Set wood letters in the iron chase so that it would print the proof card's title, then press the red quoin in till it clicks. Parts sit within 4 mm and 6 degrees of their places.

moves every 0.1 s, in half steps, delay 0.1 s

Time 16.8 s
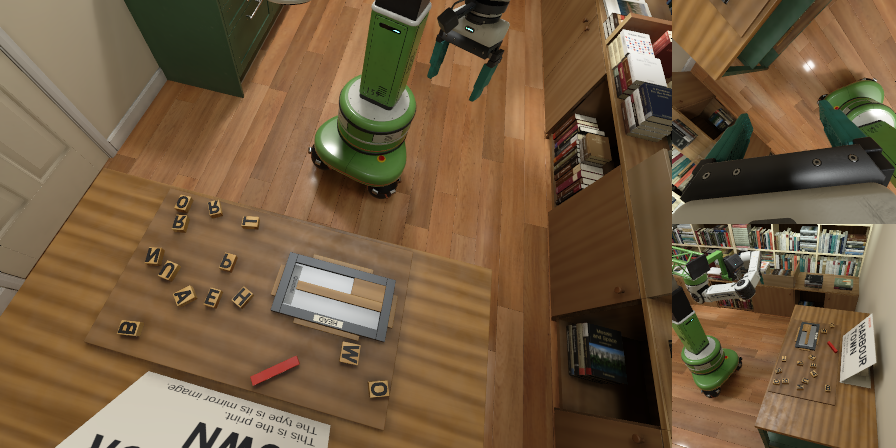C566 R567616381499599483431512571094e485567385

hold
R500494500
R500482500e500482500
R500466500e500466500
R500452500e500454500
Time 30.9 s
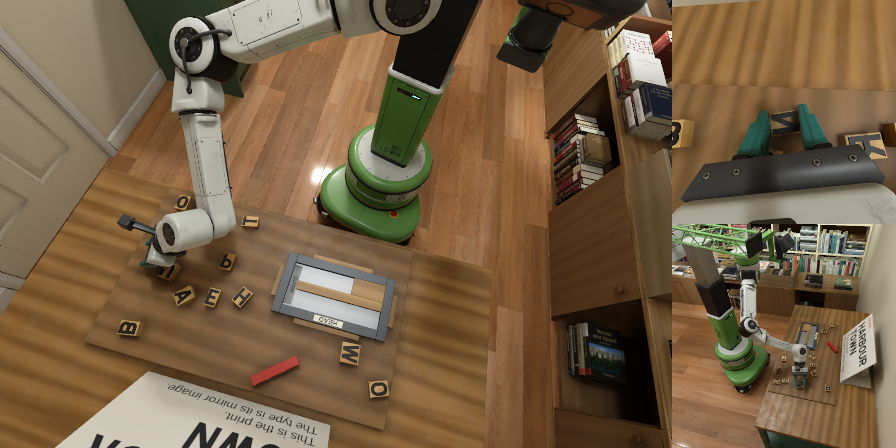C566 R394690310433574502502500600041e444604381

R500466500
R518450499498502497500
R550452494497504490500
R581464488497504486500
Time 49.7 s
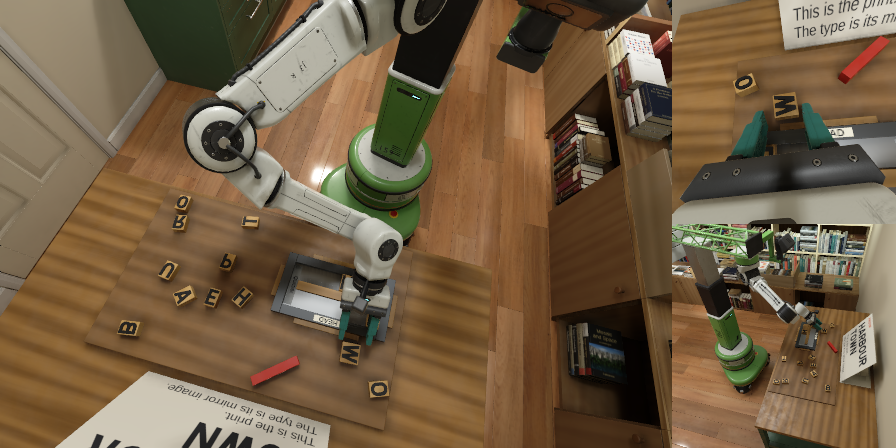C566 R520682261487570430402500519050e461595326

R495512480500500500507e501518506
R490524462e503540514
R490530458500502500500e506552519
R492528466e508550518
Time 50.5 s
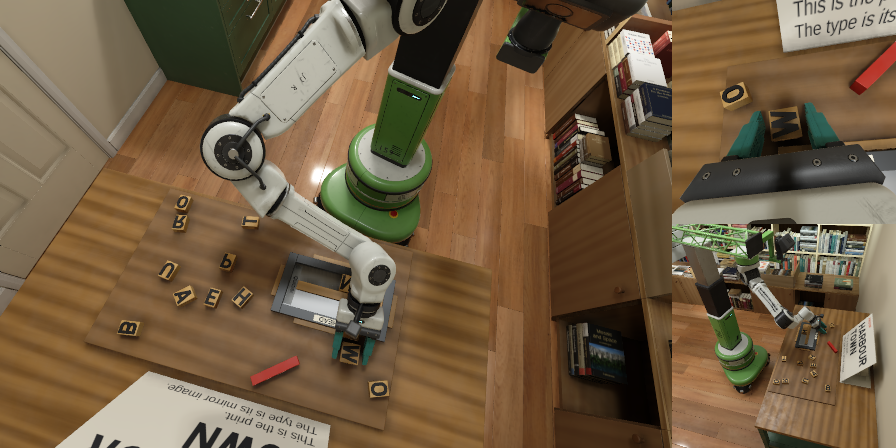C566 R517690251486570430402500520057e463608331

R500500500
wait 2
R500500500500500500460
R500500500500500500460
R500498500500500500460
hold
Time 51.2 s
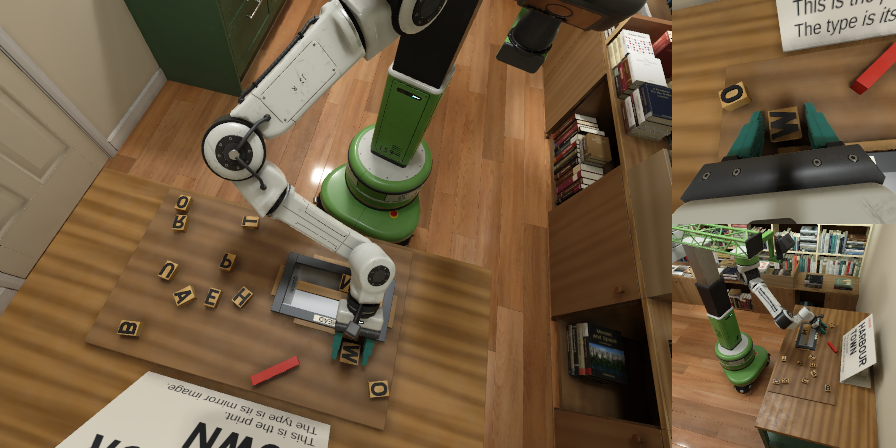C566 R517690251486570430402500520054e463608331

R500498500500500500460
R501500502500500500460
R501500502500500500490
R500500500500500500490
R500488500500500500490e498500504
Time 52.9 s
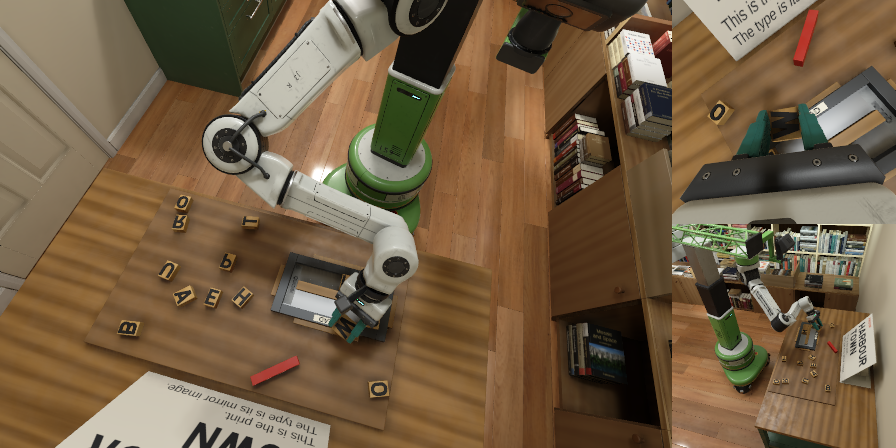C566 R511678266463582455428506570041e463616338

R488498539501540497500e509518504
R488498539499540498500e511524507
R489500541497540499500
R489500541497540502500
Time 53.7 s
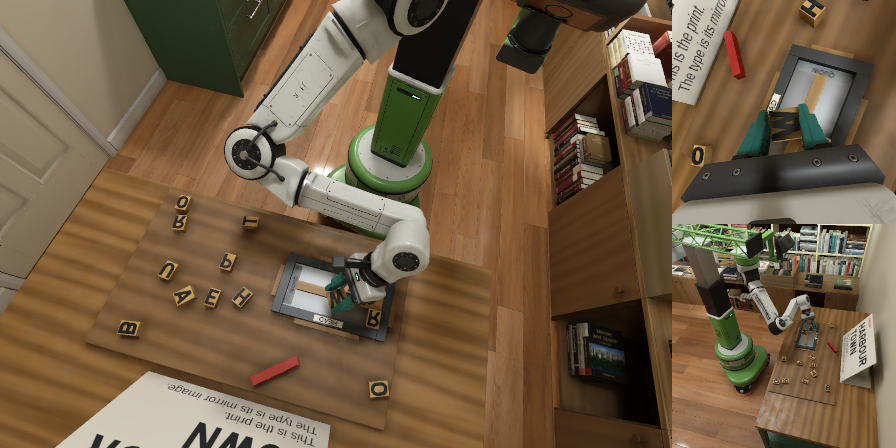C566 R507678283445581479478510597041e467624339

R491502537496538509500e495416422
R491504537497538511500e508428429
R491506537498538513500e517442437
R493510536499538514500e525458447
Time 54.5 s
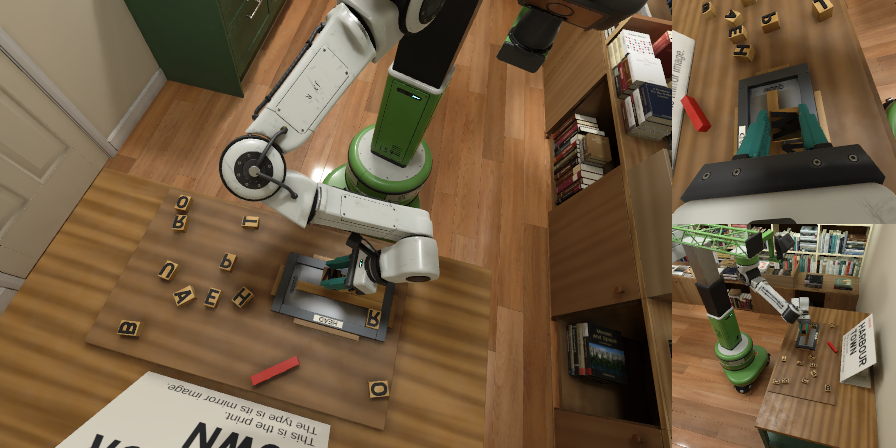C566 R504682297428569508525514596041e472606319

hold
R500500500500500500500
R500502500
R500512500e509490488
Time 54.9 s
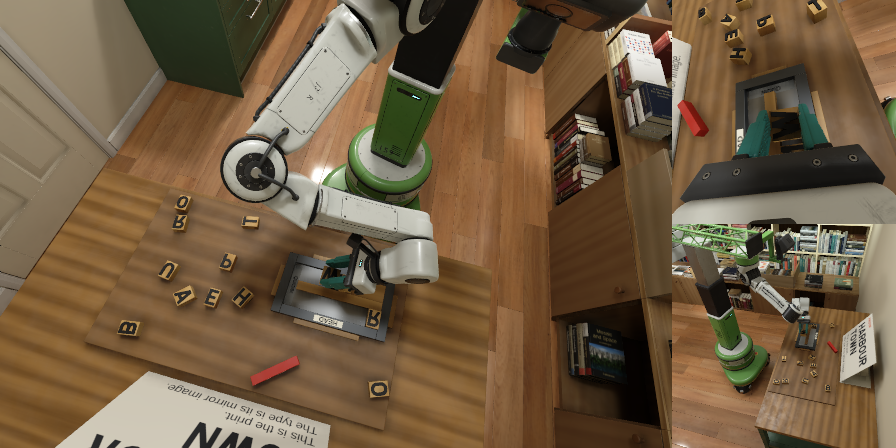C566 R504682297428569509525514596041e472605319

R500522500e515482478
R500522500e515482478
R501514502e512486484
R502506503e509488488
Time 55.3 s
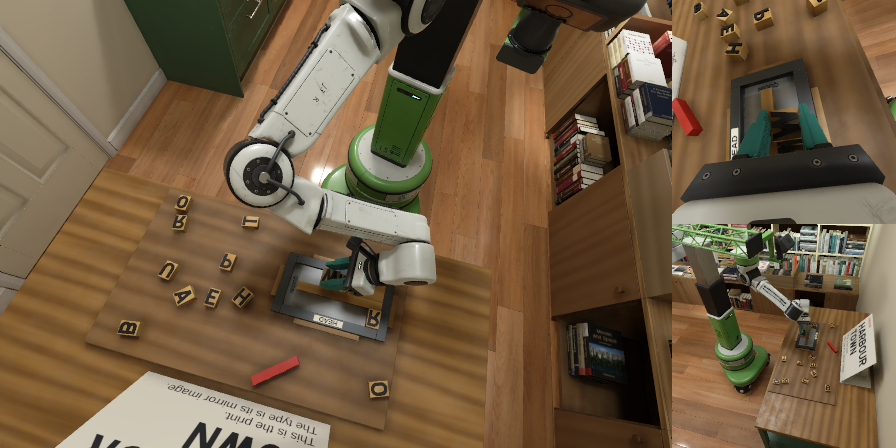C566 R504686297428569509525514596041e475602315

R504504507502500499500e510484485
R503506505511500499500e515476478
R503510498519500496500e520474475
R505512497520500495500e520484479
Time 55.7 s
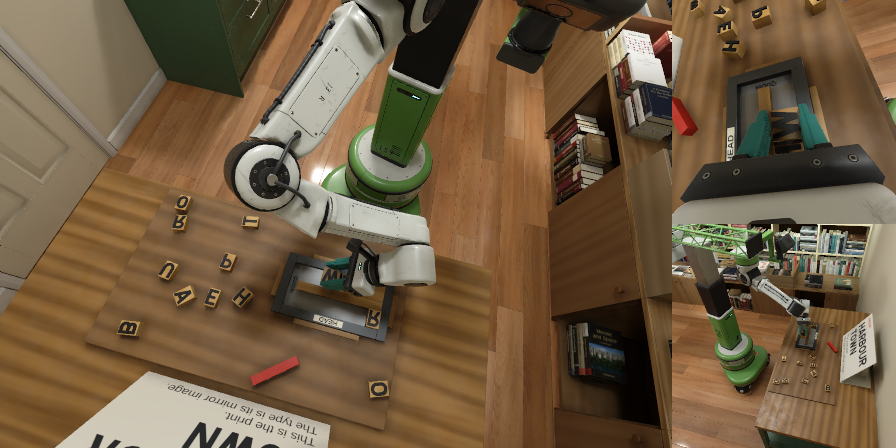C566 R504688297429569513525508596041e478598311

R507512496516500496500
R507508496510500497500
hold
hold
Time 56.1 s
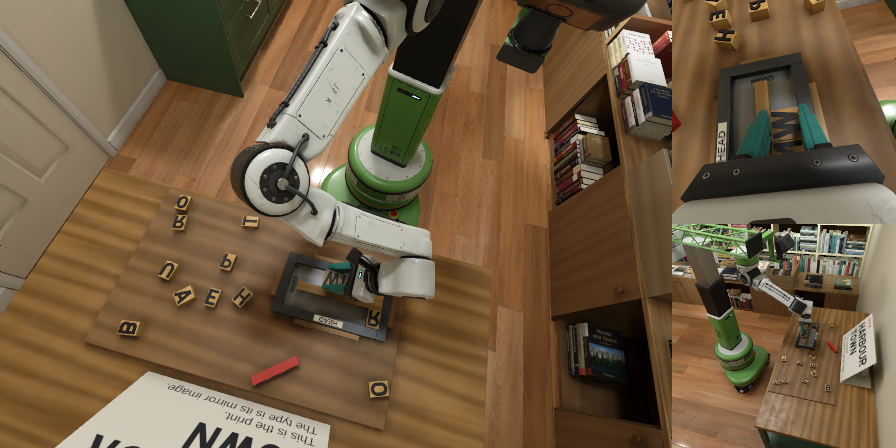C566 R505689296431570518525500597041e480598309

hold
R500500500500500500510
R500500500500500500509
hold
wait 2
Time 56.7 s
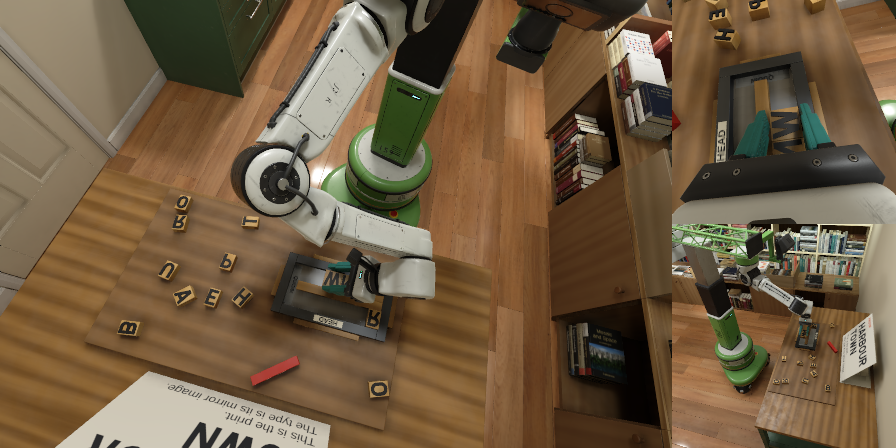C566 R505689296431570518525500597051e481598309

hold
R500488500
R500468500
R484456509
R455456526499500503500
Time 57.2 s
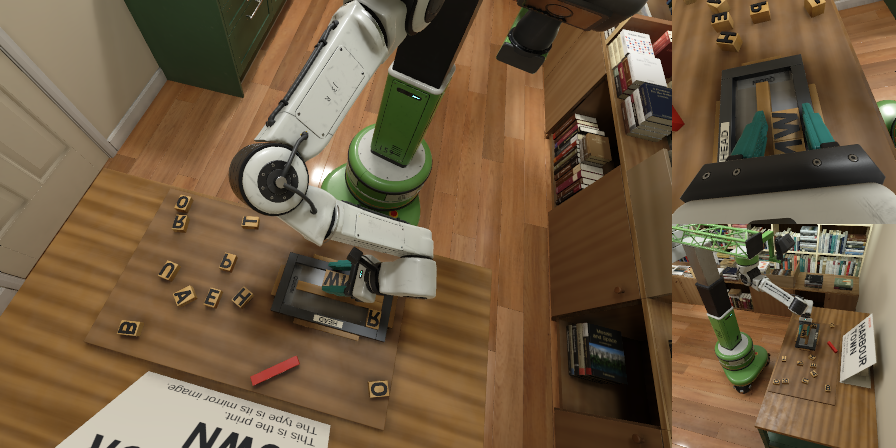C566 R505687296431570518525500597050e480596309

R425464543
R407474551502500503500e431458549
R399484558503500505500e433456552
R398490559501500506500
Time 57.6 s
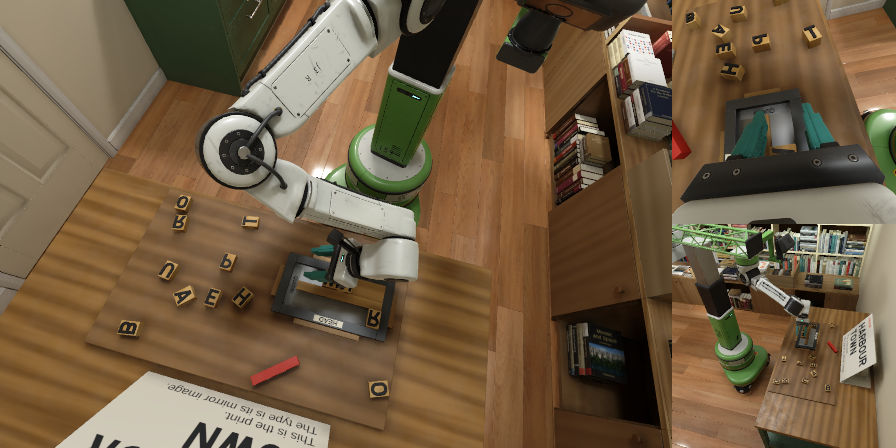C566 R489679305429568518525500597050e464586319

R399492558500500504500
R398494556500500504500
R398496556503500505500e434496598
R398498556503500505500e429528633
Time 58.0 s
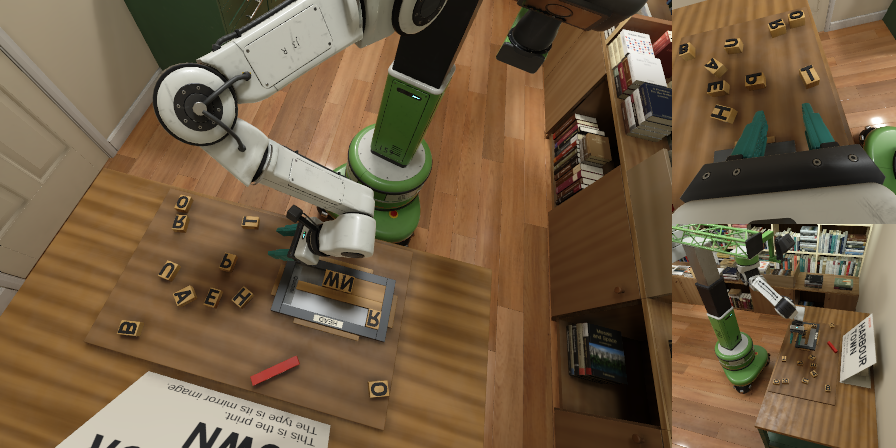C566 R468677317427566518525500597050e451581335

R398500559e435542657
R398500559500498504500e451538660
R398502556501498506500e467534652
R398502556501496506500e483530643
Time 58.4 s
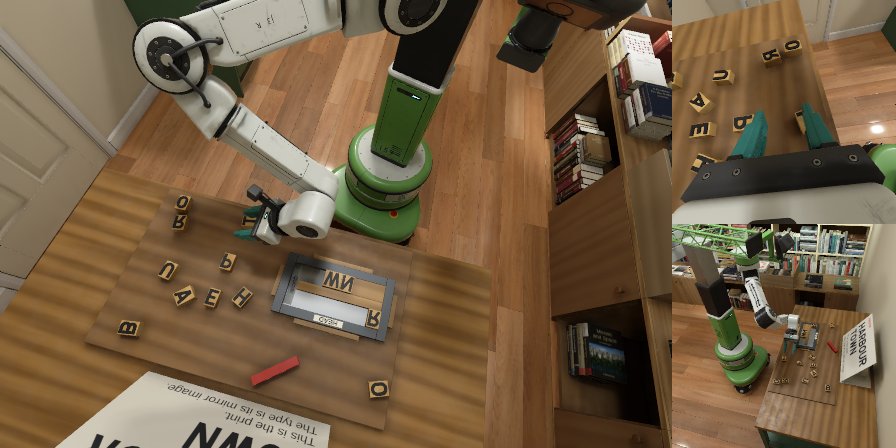C566 R446677329425563519525500597050e441589367

R397504554500496504500e493520633
R398508556500496504500e502514616
R403512551500498504500e507510597
R412516543500498504500e510512575
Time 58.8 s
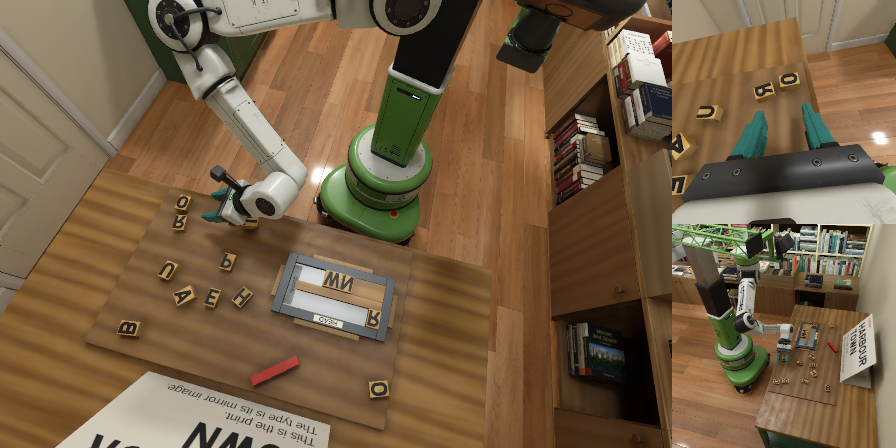C566 R425679340423561519523499597050e440592392

R436516530e508508546
R470508512499498503500e504504523
hold
hold
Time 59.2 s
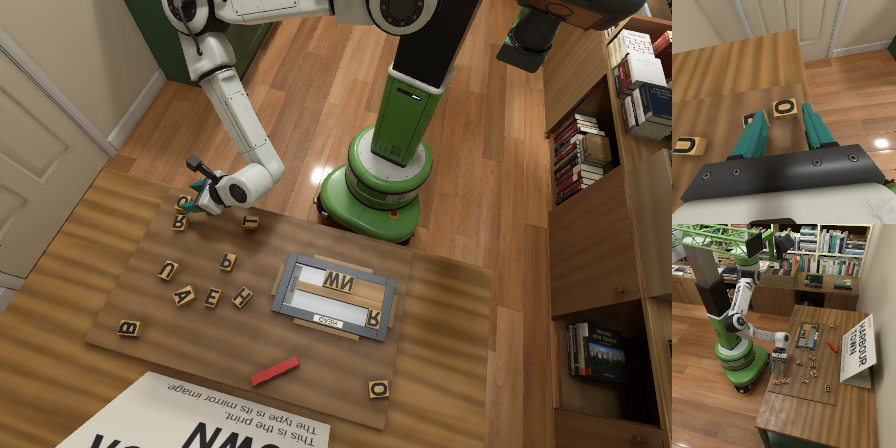C566 R414681345421559518522500598050e441593398

R500500500
hold
R490506503e504508511
R471516510e513528531
R457522513e520540544
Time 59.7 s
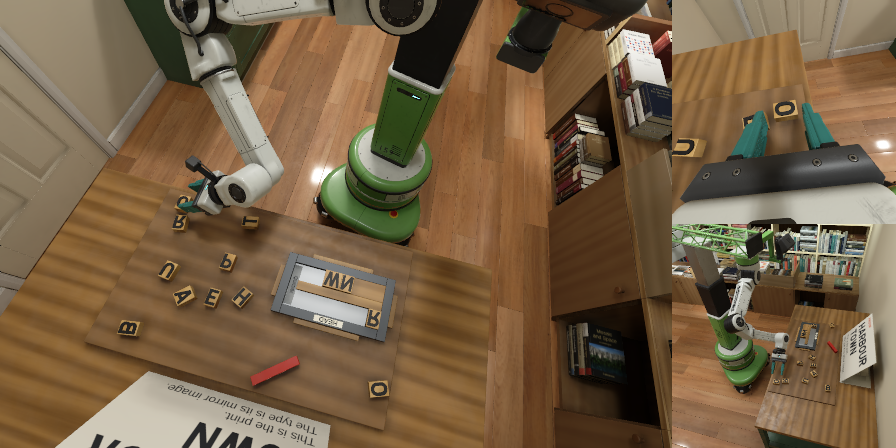C566 R412683346421559518522500598050e443596401

R457524513e522542538
R467524507500498500500e519536526
R480526505e516532516
R490520503e512524509
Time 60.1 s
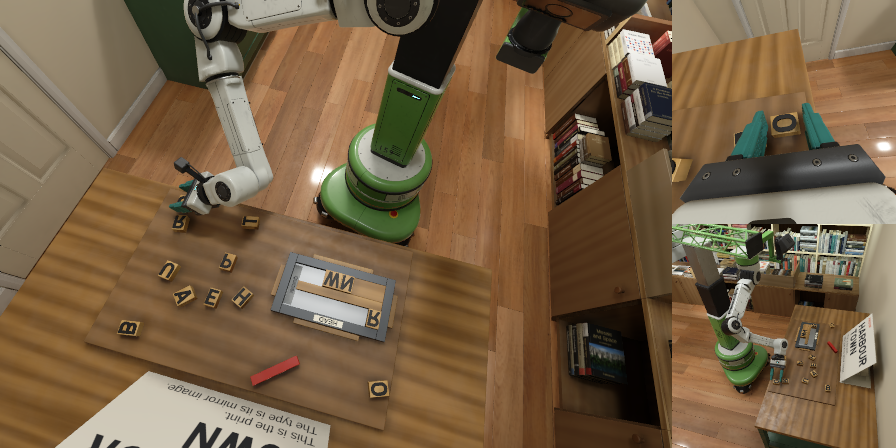C566 R405688348421559518521500598050e447604406

hold
hold
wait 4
R501498502
hold
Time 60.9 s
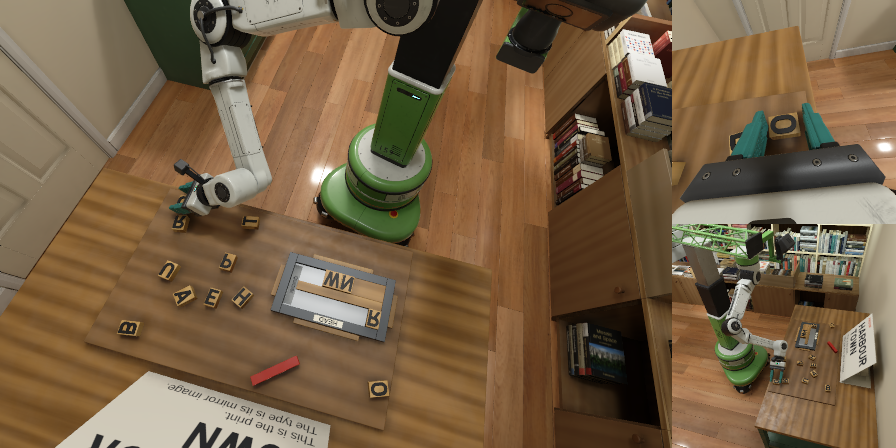C566 R404689348421559517521500598050e447605407

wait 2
R500500500500500500460
R500500500500500500460
R500500500500500500460
hold
R500498500500500500460
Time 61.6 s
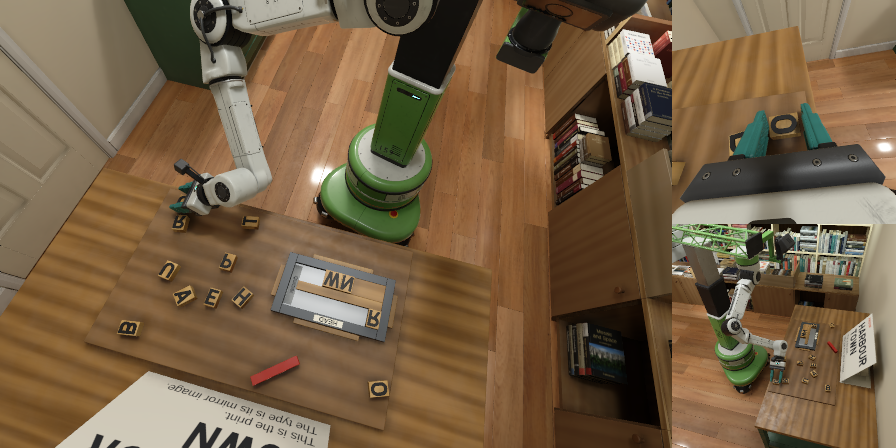C566 R404689348421559517521500598042e447605407

R500498500500500500490
R500486500500500500490e502500508
R502466499500500500490e507502521
R516452491498500497500e516512532
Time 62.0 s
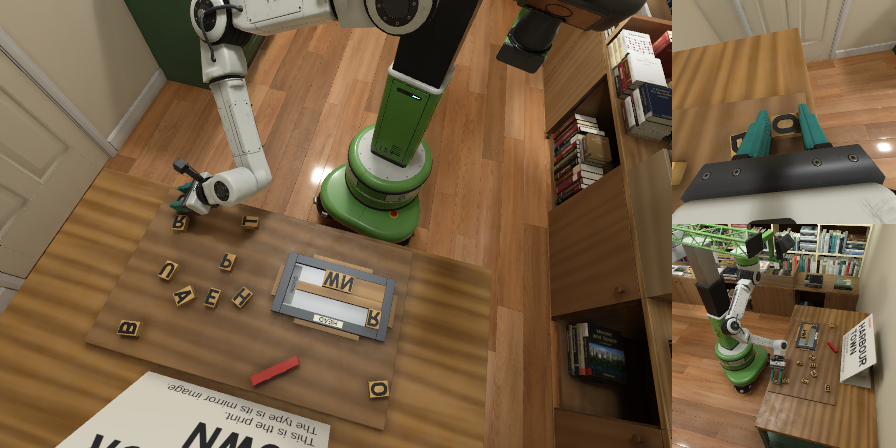C566 R404686348421559517521500598041e448605409

R542452476495502491500e521524529
R567464464492502486500e516526512
R584476454494500485500e507526489
R593484449494500485500
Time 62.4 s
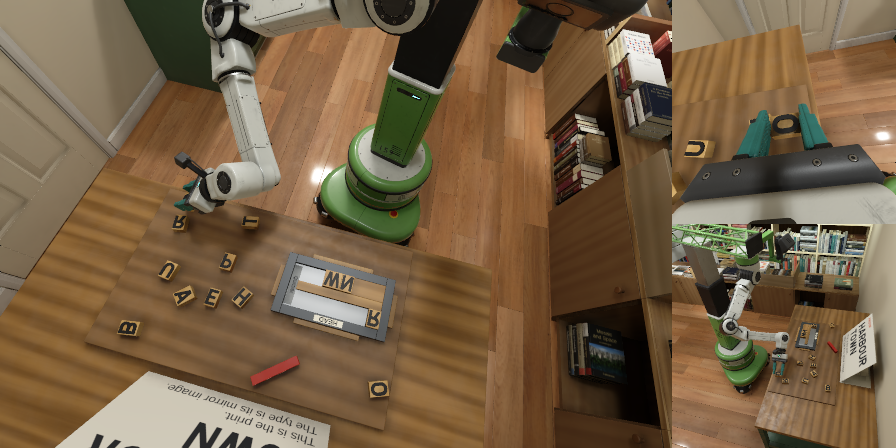C566 R417678342427567515522502598041e451610412

R595488448493502488500
R595494448494502490500
R595496448495502491500
R596496447494500494500
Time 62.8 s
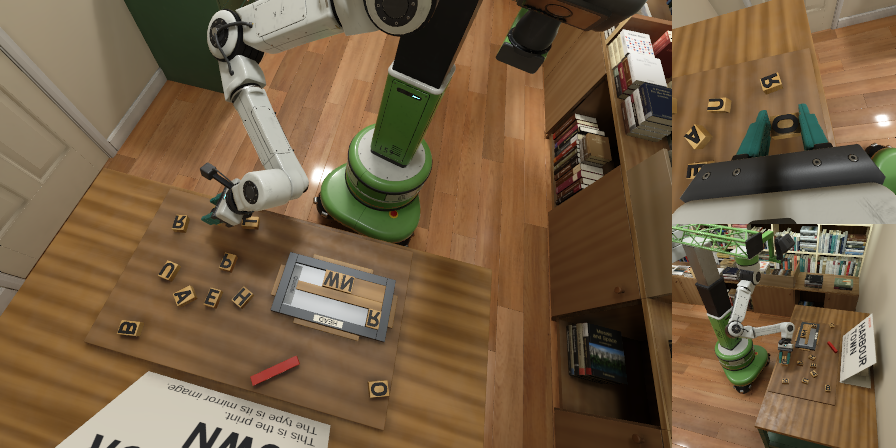C566 R436677331433573512523505597041e453618403

R595498448495500499500
R591500450496502500500e503522420
R588500452497502502500e463456383
R584500454498500504500e446408345
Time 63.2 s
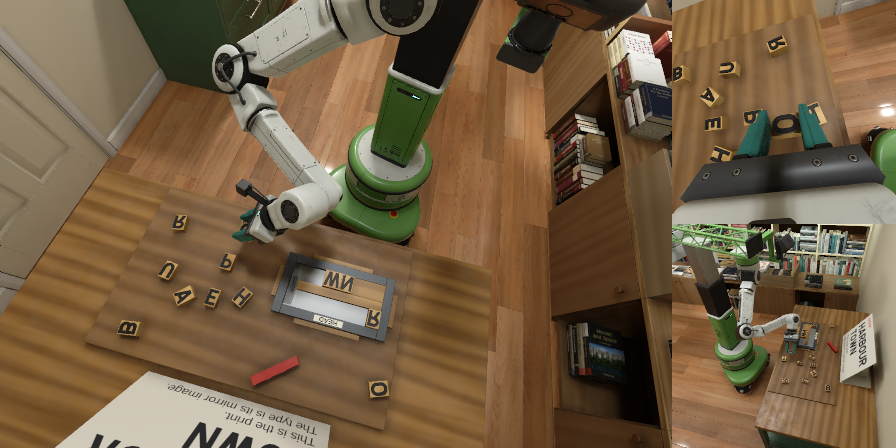C566 R454676321433574510524508597041e455624393

R584500454499502505500e465404322
R590502453498504508500e501422313
R592502452499504510500e534438314
R591504450500504512500e561452325
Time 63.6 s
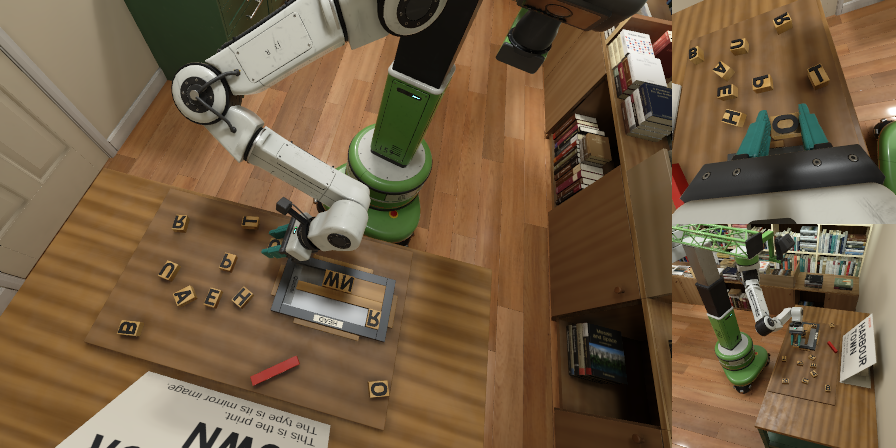C566 R474677310428569510524511596041e451604348

R590508451501504513500e581466340
R587510455500502516500e594482363
R573516463501502513500e591500397
R553516472501502511500e571506431
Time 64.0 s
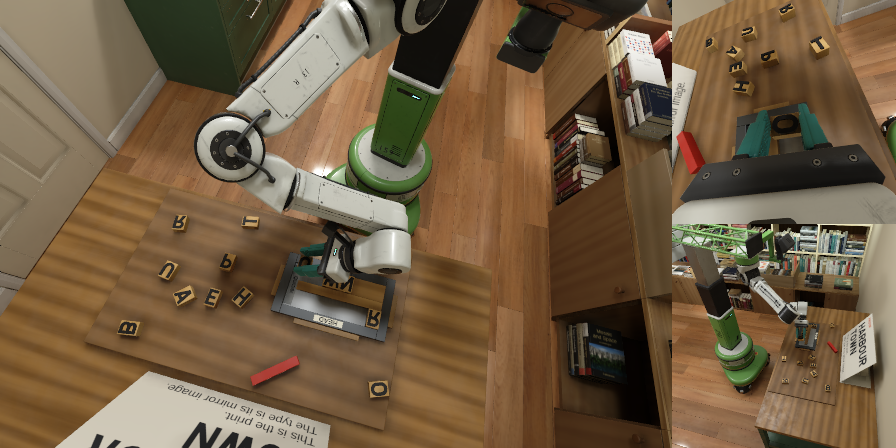C566 R492679301421561512525514596041e469599320

R528510484e538504466
Re513502490
hold
hold
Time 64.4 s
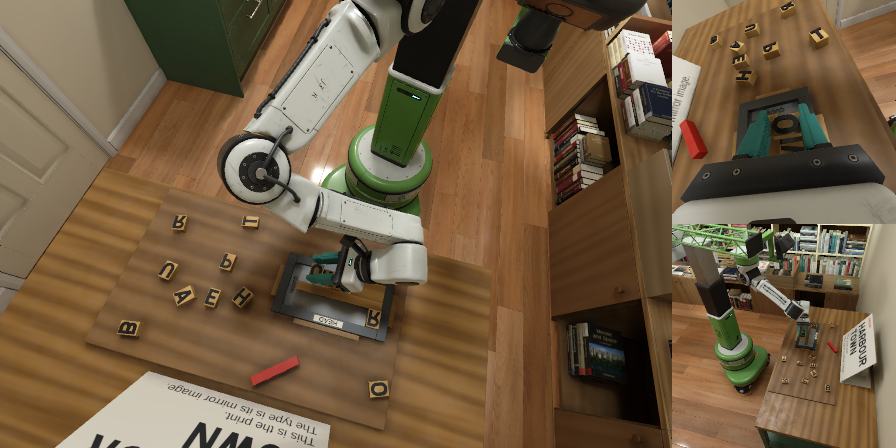C566 R495681299420559512525514596041e473600315

R498512501e511490487
R498524501498500501500e519484477
R500522500e522488478
R500514500e514490485
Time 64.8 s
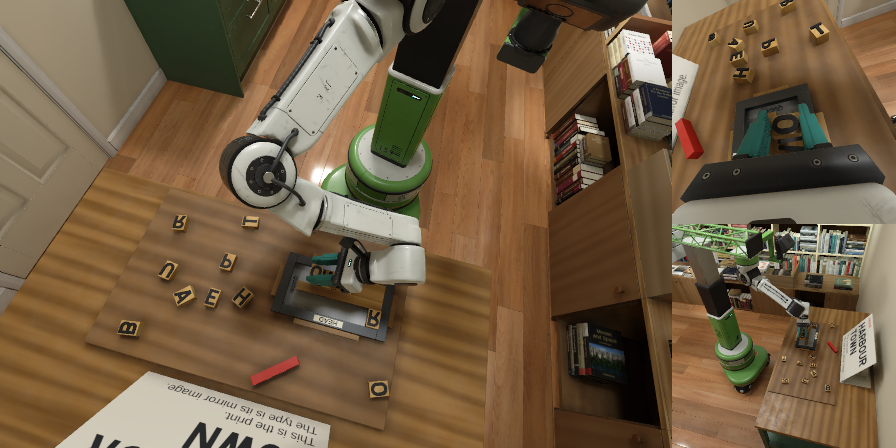C566 R495684299420558512525515596041e476598313

R500508504e513488486
R502504508502500499500e510490490
R505504504510500497500e509496492
R503510498520502495500
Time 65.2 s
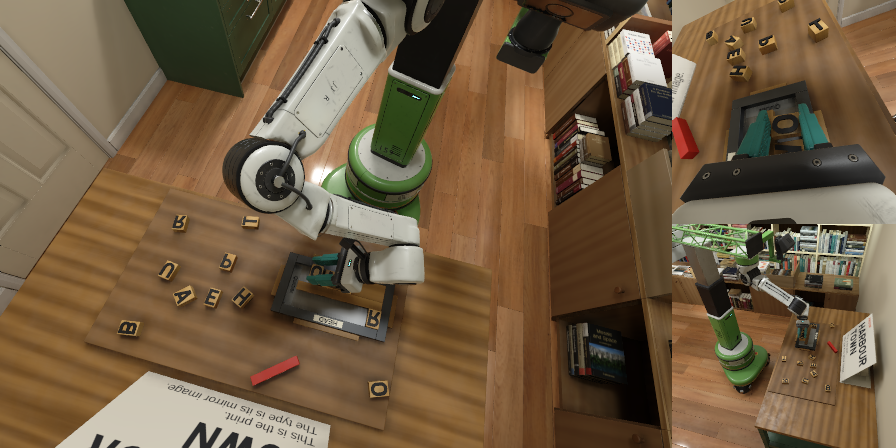C566 R495686300420559513525513596041e479596310

R506514494522502494500
R507512496516500496500
R505508497
R503504498503500498500
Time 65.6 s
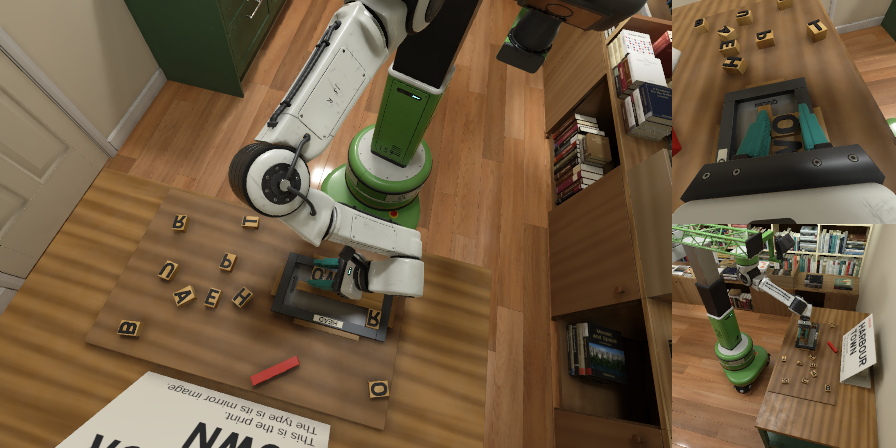C566 R496688299422559520525501597041e481597309

hold
R502498499
hold
hold
R500500500500500500510
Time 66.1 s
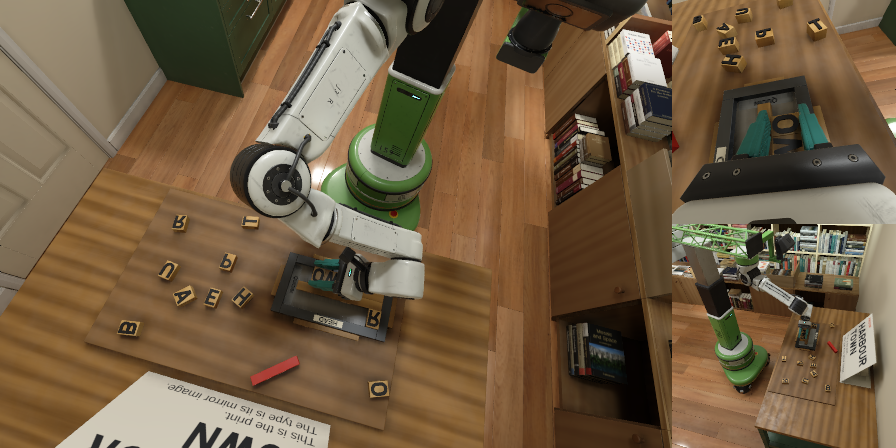C566 R496688298422559521526500597041e481598309

R500500500500500500509
hold
hold
hold
hold
